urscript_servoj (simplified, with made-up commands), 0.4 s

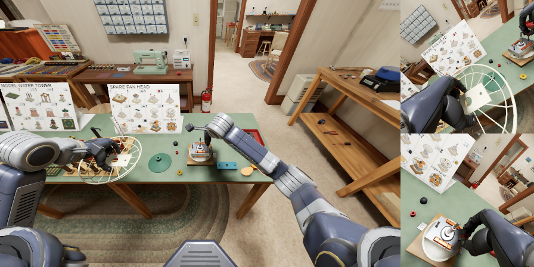R joints 18 56 -63 92 25 -89 53, 545 -41 115, 0 7 -100, 100 1 0, 5, tips 16 35 124, 23 54 125, 7 57 125, -10 43 56, -22 42 51. L joints 83 55 -57 126 61 -99 21, 383 310 194, 0 -6 -100, -100 0 0, 33, tips 15 -14 124, 16 -79 125, 6 -45 63, -10 -42 56, -22 -42 51. Torso joints 564. Base. Head 0 45. Camera 106 -7 609, 71 0 -70, 0 -100 0
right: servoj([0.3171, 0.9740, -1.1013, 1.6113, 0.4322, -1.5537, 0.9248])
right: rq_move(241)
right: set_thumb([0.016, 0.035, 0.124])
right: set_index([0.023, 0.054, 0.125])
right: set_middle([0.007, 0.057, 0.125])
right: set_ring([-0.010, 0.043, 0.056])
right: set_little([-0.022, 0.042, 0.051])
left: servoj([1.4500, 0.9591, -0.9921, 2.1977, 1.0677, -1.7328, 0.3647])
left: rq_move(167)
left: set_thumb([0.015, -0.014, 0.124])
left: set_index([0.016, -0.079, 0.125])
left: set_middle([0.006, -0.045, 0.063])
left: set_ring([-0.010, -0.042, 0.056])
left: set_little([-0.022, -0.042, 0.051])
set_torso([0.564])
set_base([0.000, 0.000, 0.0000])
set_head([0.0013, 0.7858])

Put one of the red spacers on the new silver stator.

right: servoj([0.3253, 0.9409, -1.1204, 1.6032, 0.4050, -1.5215, 0.9250])
right: rq_move(255)
right: set_thumb([0.015, 0.046, 0.120])
right: set_index([0.022, 0.050, 0.123])
right: set_middle([0.006, 0.050, 0.122])
right: set_little([-0.021, 0.041, 0.052])
left: servoj([1.4497, 0.9601, -0.9910, 2.1977, 1.0688, -1.7332, 0.3652])
left: rq_move(207)
left: set_thumb([0.016, -0.028, 0.123])
left: set_index([0.016, -0.064, 0.123])
left: set_middle([0.006, -0.045, 0.062])
left: set_ring([-0.010, -0.041, 0.057])
left: set_little([-0.021, -0.041, 0.052])
set_base([0.000, 0.000, 0.0001])
set_head([-0.0007, 0.7859])
